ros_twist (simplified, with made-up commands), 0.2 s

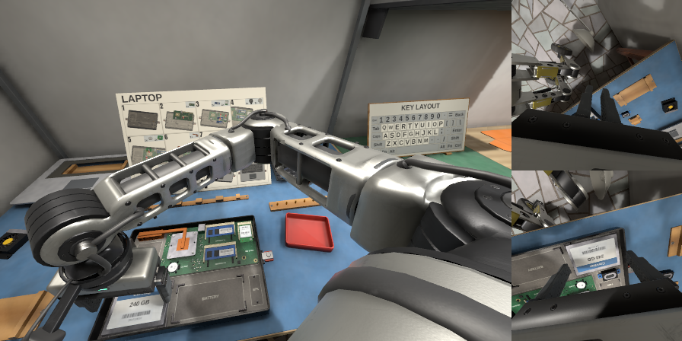R 328 43 49, 6 10 -99, 50 86 12, 103. L 289 289 196, 0 0 -100, 99 16 0, 16. Base. Head -39 39. Camera 107 -54 423, 60 -49 -63, -63 -78 0

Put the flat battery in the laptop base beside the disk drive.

right_twist: {linear: {x: 0.001, y: -0.001, z: 0.030}, angular: {x: 0.00, y: 0.00, z: 0.00}}
right_gripper: {position: 0.103}
left_twist: {linear: {x: 0.000, y: 0.000, z: 0.000}, angular: {x: 0.00, y: 0.00, z: 0.00}}
left_gripper: {position: 0.016}
cmd_vel: {linear: {x: 0.000, y: 0.000}, angular: {z: 0.00}}
head: {pan: 0.00, tilt: 0.00}
